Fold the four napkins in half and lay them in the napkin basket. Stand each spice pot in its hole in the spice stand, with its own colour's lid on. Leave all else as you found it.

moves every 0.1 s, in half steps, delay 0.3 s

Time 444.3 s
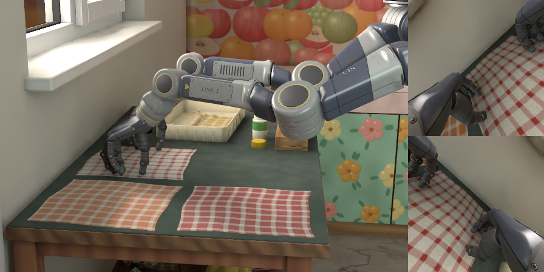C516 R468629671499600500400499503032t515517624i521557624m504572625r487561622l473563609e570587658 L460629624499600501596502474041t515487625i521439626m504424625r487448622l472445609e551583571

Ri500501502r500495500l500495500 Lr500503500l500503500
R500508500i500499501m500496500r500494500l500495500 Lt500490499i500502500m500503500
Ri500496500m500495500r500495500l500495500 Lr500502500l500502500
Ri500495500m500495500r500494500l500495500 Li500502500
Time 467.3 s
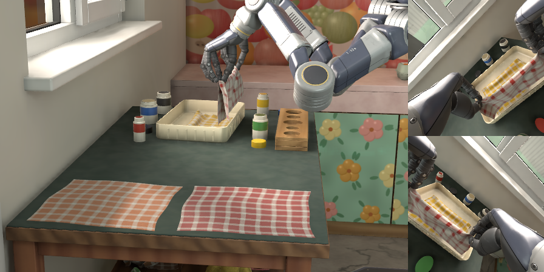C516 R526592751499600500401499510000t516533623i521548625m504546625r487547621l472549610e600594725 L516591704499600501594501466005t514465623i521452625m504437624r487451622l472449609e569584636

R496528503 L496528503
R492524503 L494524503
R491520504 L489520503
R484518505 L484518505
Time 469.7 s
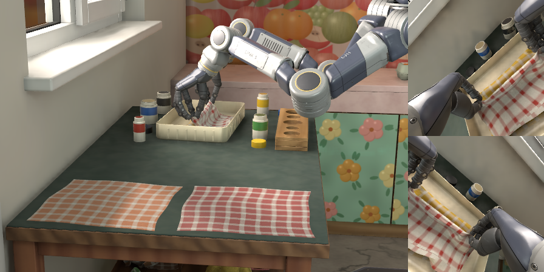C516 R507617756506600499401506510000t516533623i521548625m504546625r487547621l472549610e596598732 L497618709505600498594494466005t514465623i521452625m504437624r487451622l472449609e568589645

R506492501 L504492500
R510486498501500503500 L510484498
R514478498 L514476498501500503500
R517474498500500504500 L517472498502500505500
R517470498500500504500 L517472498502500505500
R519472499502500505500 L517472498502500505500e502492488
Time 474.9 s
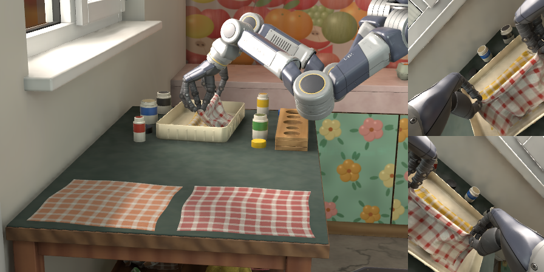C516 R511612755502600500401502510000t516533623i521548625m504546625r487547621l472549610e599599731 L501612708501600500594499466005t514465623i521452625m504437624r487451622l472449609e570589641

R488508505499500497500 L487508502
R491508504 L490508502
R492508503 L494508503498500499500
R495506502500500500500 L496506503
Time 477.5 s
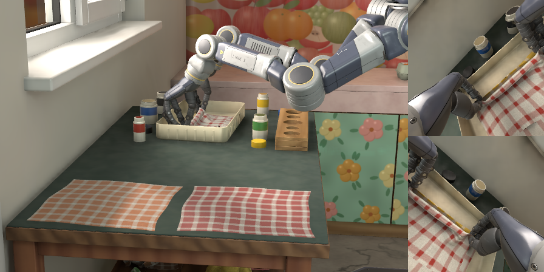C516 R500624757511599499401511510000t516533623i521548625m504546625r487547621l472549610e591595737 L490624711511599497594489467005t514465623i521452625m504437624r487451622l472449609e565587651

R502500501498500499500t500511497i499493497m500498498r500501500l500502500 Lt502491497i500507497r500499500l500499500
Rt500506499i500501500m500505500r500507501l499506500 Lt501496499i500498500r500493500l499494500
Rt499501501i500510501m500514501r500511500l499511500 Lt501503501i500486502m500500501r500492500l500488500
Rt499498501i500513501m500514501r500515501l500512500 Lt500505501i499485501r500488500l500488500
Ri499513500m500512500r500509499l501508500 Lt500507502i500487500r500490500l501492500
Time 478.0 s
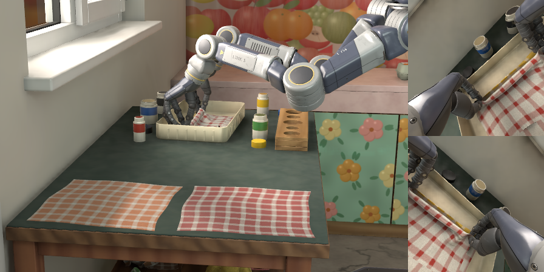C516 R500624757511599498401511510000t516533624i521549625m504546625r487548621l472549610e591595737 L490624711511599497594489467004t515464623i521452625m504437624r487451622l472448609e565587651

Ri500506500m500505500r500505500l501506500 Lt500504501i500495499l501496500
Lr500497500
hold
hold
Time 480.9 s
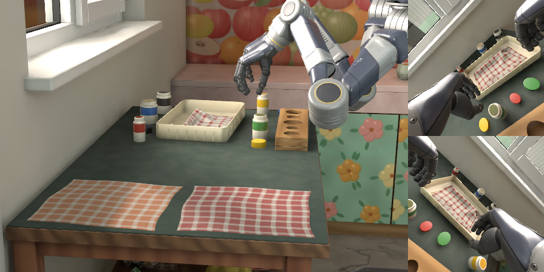C516 R545599748499600500400499501015t515532624i521562625m504562626r487562622l472564610e613605724 L539599700499600500597501475017t515470625i521437625m504437625r487437622l473435609e577593632

L502500501500498500500
hold
L504498502500500500500
hold
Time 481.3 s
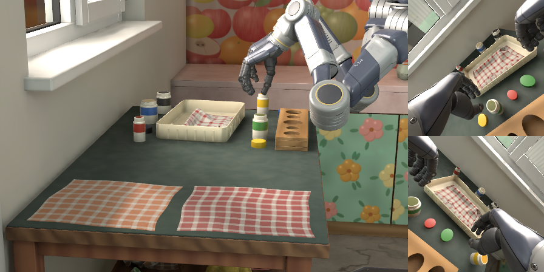C516 R547599748499600500400499501015t515532624i521562625m504562626r487562622l472564610e615606724 L541599700500600500597500475017t515470625i521437625m504437625r487437622l473435609e577594632

Lt500504501i500494502m500503498r500501500
Lt499517502i498480503m501515485r501511492l501504498
Lt500532501i496466501m502518468r502520475l505519487
Lt500537498i495465497m502515458r502523456l507527469
Lt501528496i496476495m501505469r502512456l505521458
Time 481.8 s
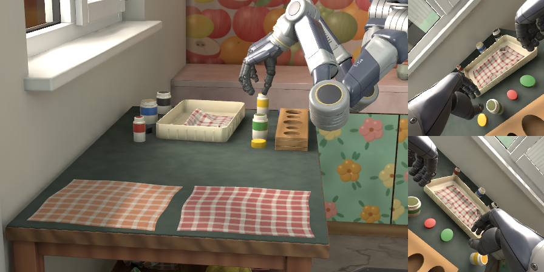C516 R547599748499600500400499501015t515532624i521562625m504562626r487562622l472564610e615606724 L541599700500600500597500475020t515471625i521434626m504439624r487437621l473435609e577594632

Lm501502483r501504473l502508467
Lm500501494r500499488l499499483
Lm500500495r500499496l500499495
Lr500499496l500500498
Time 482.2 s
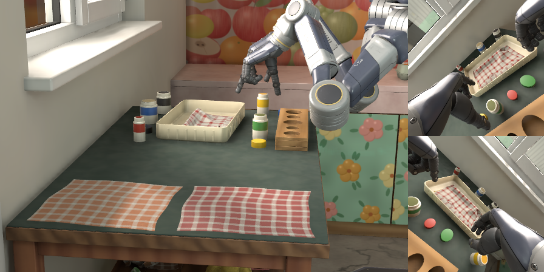C516 R547599748499600500400499501015t515532624i521562625m504562626r487562622l472564610e615606724 L541599700500600500597500475067t515509624i516398625m506457581r490461574l479463573e577594632

Lr500500498l501500498
Lr500500499
Rt500495501i500506502m500497497r500499499 Ll500500498
Rt500482502i498521503m500486485r501490492l502495498
Rt500467501i496535500m501482468r502480475l506481486
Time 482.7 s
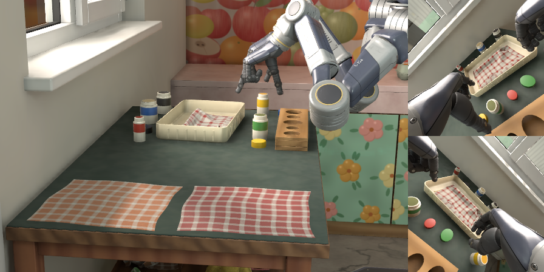C516 R547599748499600500400499501015t515532624i521562625m504562626r487562622l472564610e615606724 L541599700500600500597500475070t515512623i515399625m506457575r490460566l479461562e577594632

Rt500463498i495536497m502487459r503478456l507475469
Rt500472496i495524495m502494468r502489455l505481456
Rl501493465
Rm500499494r500502491l500500483
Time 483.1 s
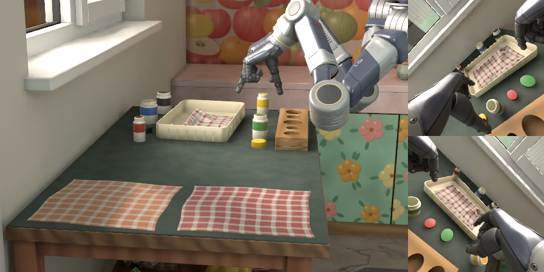C516 R547599748499600500400499501042t515509627i519588628m505545602r489546605l476551602e615606724 L541599700500600500597500475070t515512623i515399625m506457575r490460566l479461560e577594632

Rm500500495r500500498l500502495
Rt500499500i500501500m500501496r500500498l500501497
Rl500500498
Rl500500499
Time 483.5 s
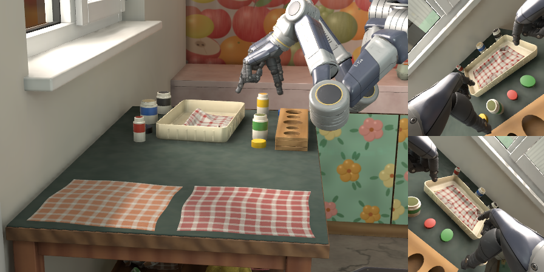C516 R547599748499600500400499501070t515488623i515605623m506543578r490540569l479538562e615606724 L541599700500600500597500475070t515512623i515399625m506457575r490460566l479461560e577594632

B500503500
B500509500
B500516500
B500523500
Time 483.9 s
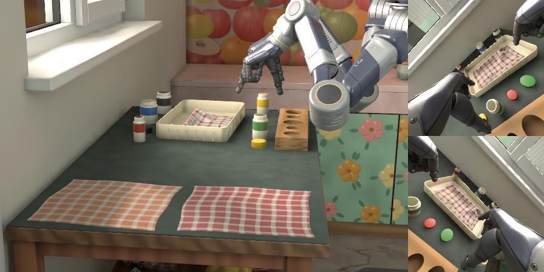C516 R547599748499600500400499501072t515488623i515606623m506544574r490540567l479539560e615606724 L541599700500600500597500475070t515512623i515399625m506457575r490460566l479461560e577594632

B500529500
B500535500
L501500498 B500540500
B500545500
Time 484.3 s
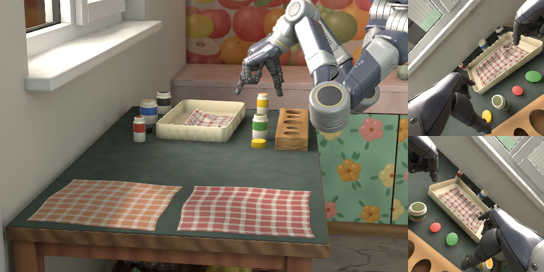C516 R546599740499600500400499501072t515488623i515606624m506544574r490540567l479539560e614606718 L540598692500600500597500475070t515512623i515399625m506457575r490460566l479461560e576594626

B500549500
B500554500
B500558500
B500561500
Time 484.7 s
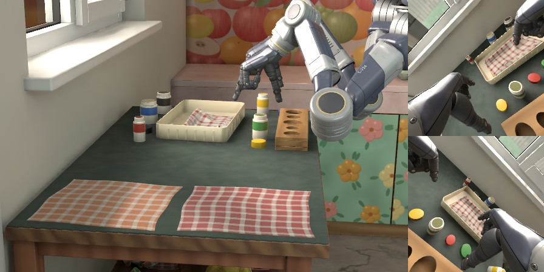C516 R544599722499600500400499501072t515488623i515606624m506544574r490540567l479539560e612606701 L537599674500600500597500475070t515512623i515399625m506457575r490460566l479461560e574594608

B500563500
B500566500
B500568500
B500568501
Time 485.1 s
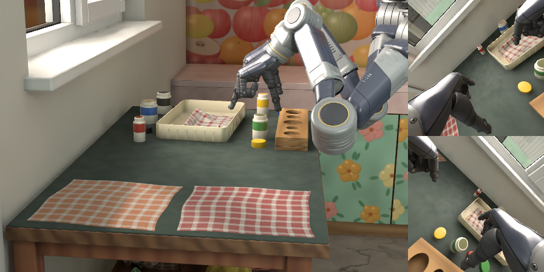C516 R540599695499600500400499501072t515488623i515606624m506544574r490540567l479539560e609606675 L534599648500600500597500475070t515512623i515398625m506457575r490460566l479461560e571594583

B500568501
B500568500
B500567500
B500566500
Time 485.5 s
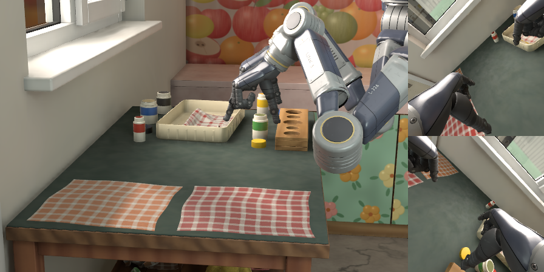C516 R536599665499600500400499500072t515488623i515606624m506544574r490540567l479539560e605606646 L530599617500600500597500476070t515512623i515398625m506457575r490460566l479461560e567594553

B500564500
B500560500
B500557500
B500553500
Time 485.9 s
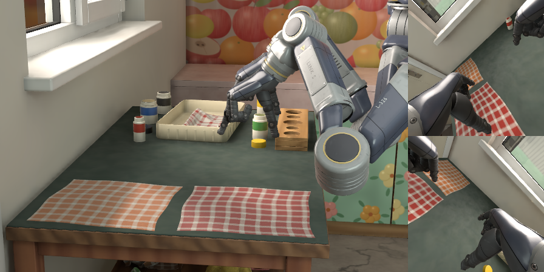C516 R532599636499600500400499501072t515488623i515606624m506544574r490540567l479539560e601606616 L526599588500600500597500476070t515512623i515398625m506457575r490460566l479461560e563594523

B500549500
B500544500
B500539500
B500533500
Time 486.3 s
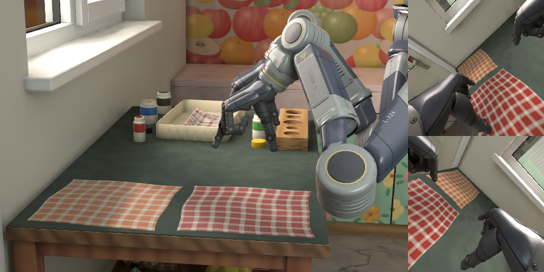C516 R529599611499600500400499501072t515488623i515606624m506544574r490540567l479539560e597606590 L523599563500600500597500476070t515512623i515398625m506457575r490460566l479461560e559594498

B500527500
B500521500
B500515500
B500508500
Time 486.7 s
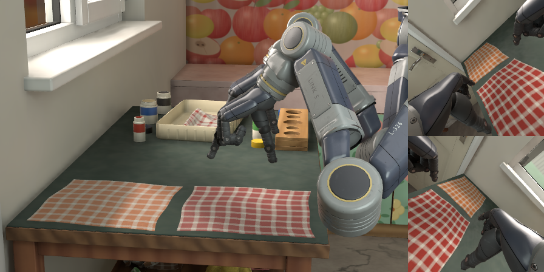C516 R527599595499600501400499501072t515488623i515606624m506544574r490540567l479539560e595606573 L520599547500600500597500476070t515512623i515398625m506457575r490460566l479461560e557594481

hold
hold
hold
hold
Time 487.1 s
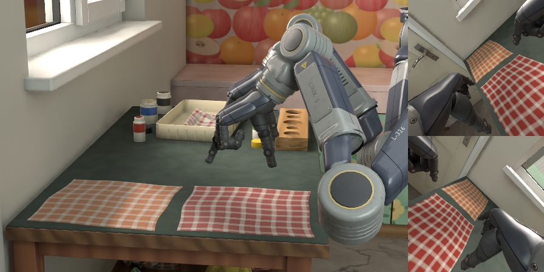C516 R526599589499600501400499501072t515488623i515606624m506544574r490540567l479539560e594606566 L520599541500600500597500476070t515512623i515398625m506457575r490460566l479461560e556594474

hold
hold
hold
hold
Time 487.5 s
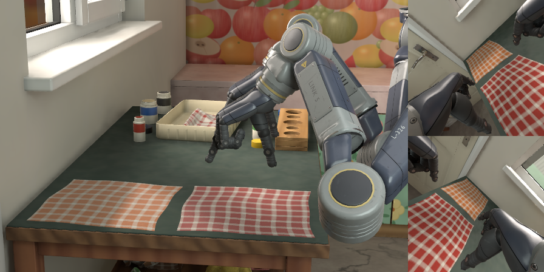C516 R526599590499600500400499501072t515488623i515606624m506544574r490540567l479539560e594606566 L520599542500600500597500476070t515512623i515398625m506457575r490460566l479461560e556594474

hold
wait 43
R504508505t500512502i500487502 L504508502t500487502i500508501
R508518506t500517502i500483502 L507518504t500483502i500512501
R510530507500502500500i500484501 L510528503t500484501i500511500
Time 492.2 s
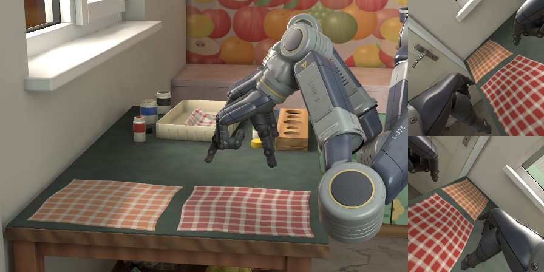C516 R526599589499600500400499501072t515488623i515606624m506544574r490540567l479539560e594606566 L520599542500600500597500476071t515512623i515397625m506457575r490460566l479461560e556594474

R510536507t500510500i500489500 L510536503t500489500
R510538507500502500500t500508500i500496500 L507540504t500497500i500507499
R510540507t500503499i500496500 L507540504t499495500i499505500
R508540506499502502500t500503500 L508540502i500506500
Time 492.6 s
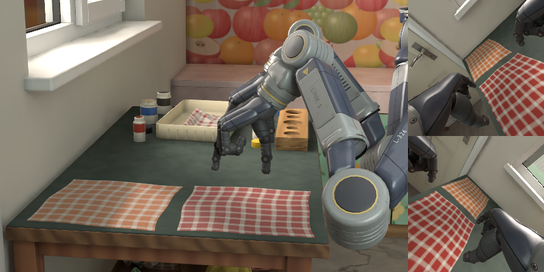C516 R527603590499600501400499501049t515502625i515590626m506544574r490540567l479539560e597609568 L521603542500600500597500476049t516497625i515409626m506457575r490460566l479461560e559597473

R507540504i500497500r500500499l500500499 L506538501i500502500m500500499l500499499e529520492
R505540503500502500500t500507500i500492500m500500498r500500498l500500498 L505538503502498501500t501492500i501507500m500500497r500499498l501499498e529518492
R504540502t500501500i500498500m499500500r500500499l500500499 L504540502t500501500i500502500m500500499r500499500l500500499
R504540502500502500500t500507500i500494500m500500499r500500499 L502540501t500495500i500507500m500500499r500500499
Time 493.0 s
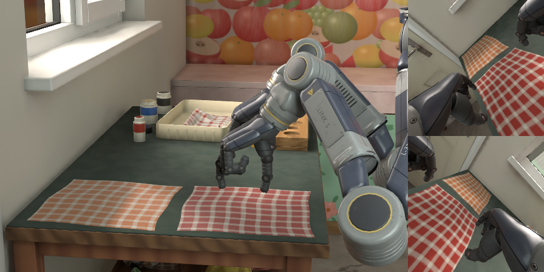C516 R529612592499600500400499502040t515509624i515584625m506544574r490540567l479539560e604615573 L522612542500600500597500476040t515491625i515415625m506457575r490460566l479461560e565603472

R504538502t500498500i500504500m500500501r500500501l500500501e527516518 L502538501t500503500i500497500m500500502r500500501l500500501
R502534501e523512517 L502534501i500497500
R502528501 L502528501m500500501
R502520501 L502520501
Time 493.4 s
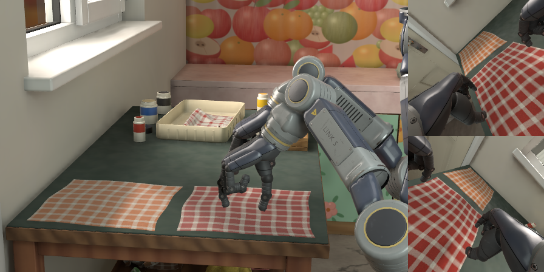C516 R529621592499600501400499504034t515512625i515580625m506544574r490540565l479539559e612620579 L522621542500600501597501476035t515488625i515420625m506457573r490459565l479461559e572607471

R502514501 L502514501
R502506501
hold
hold
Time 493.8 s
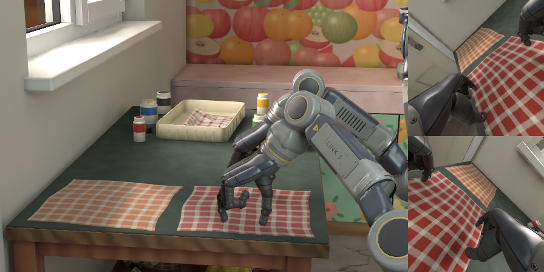C516 R529627592499600500400499504037t515511625i515583625m506544574r490540566l478539559e616623583 L522627543500600501597501476038t515489625i515417625m506457574r490459566l479461560e577610471

hold
R502502501 L502500501
R501506503 L502504501
R501510503 L502506501499502502500
R502510501 L501506503
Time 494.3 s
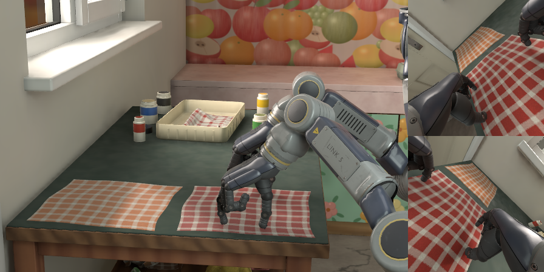C516 R529628592499600500400499504037t515511625i515583625m506544574r490540566l478539559e617623583 L522628542500600501597501477038t515490625i515417625m506457574r490459566l479461560e577611471

R502512501 L501504503
L502504501
R501510503t501499500
R501508503499500502500 L502506501
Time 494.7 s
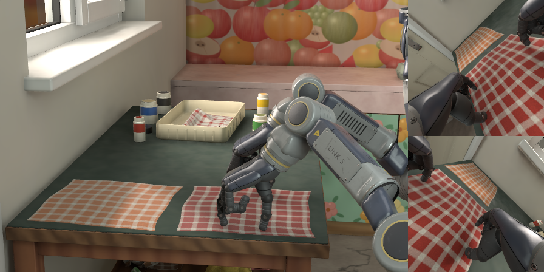C516 R529629592499600500400499504037t515511624i515583625m506544574r490540566l478539559e617624584 L522629543499600500597501476038t515490625i515417625m506457574r490459566l479461560e578611471

hold
R501506503t501499500
Lt501501500
hold
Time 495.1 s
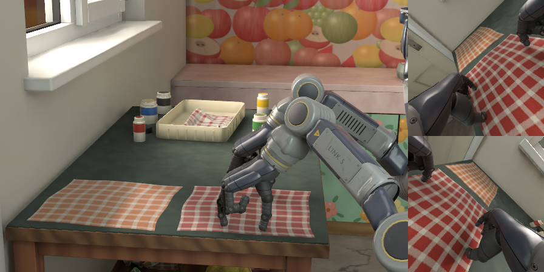C516 R529629592500600500400500504037t514511624i515583625m506544574r490540566l478539559e617624584 L522629543499600500597501476038t515490625i515417625m506457574r490459566l479461560e578611471

hold
Rt501499501
Lt501501500
R502508501 L502506501
hold
Rt502499500
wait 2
Rt501504500i500495500 Lt501495500i500505500
hold
Rt501505500i500495500
R501508503i500495500 Li500505500
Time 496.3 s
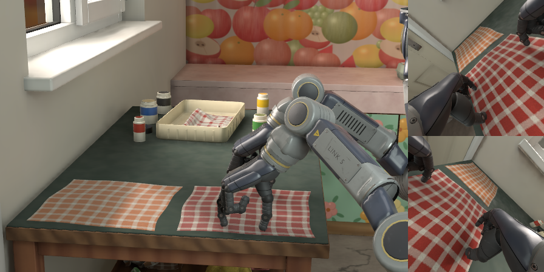C516 R529629592499600500400499504038t514511624i515583625m506544574r490540566l478539559e617624584 L522630543499600500597501476038t515490624i515417625m506457574r490459566l479461560e578611471

Rt501505500i500495500 Li500505500
Rt501500500i500495500 Lt501500500i500505500
Ri500494500 Li500505500
Li500505500
Ri500494500 Lt500499500i500505500
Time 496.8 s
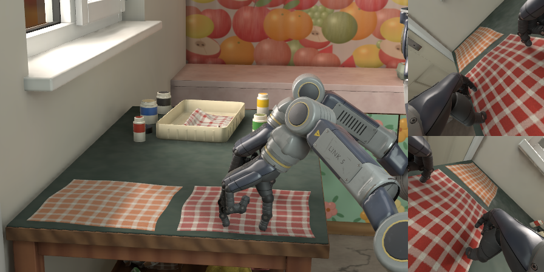C516 R529629592499600500400499504034t514511624i515577626m506544574r490540566l478539559e617624584 L523629543499600500597501475035t515489624i515421625m506457574r490459566l479461560e578611471

Ri500493499 L502506501i500506500
hold
Ri500493499
Ri500495500 Lt501496500i501504499
Lt501491500i501508499m500500499r500500499l500500499
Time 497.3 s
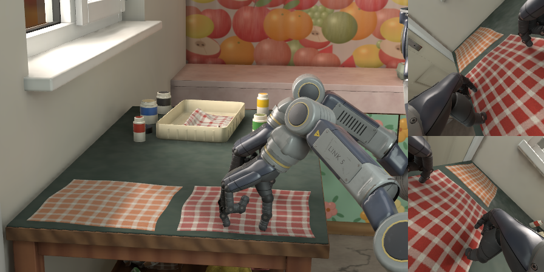C516 R529629592499600500400499504034t514510624i515575626m506544574r490540566l478539559e617624585 L522629543498600500597502475036t514490624i515422626m506457574r490459566l479461560e578611471

Ri500495500 Lt501487500i501512498m500500497r500500497l500500497
Ri500495500 Lt501487499i501511498l501500497
Ri500494500 Lt501487499i501509498m500500497r500500497
Ri501493500 Lt501486499i500506499m500500497r500500497l501499498
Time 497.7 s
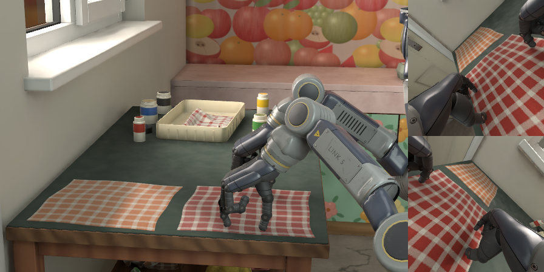C516 R529629592499600500400499504031t515510624i515569625m506544574r490540566l478539559e617624585 L522630543499600500597502476034t514490624i515425625m506457574r490459566l479461560e578611471

Rt501504500i501496499 Li500504500m500500497l501500498
Rt501509500i502491498m500500499r500500499l501500499 Lt501487499i500503500m500500497r500500497l500500498
Rt501514499i502486496m500500497r500500497l501500497 Lt501486499i500503500m500500497r500500497l500500498
Rt501515499 Lt501486498i500504499m500500497l500500498
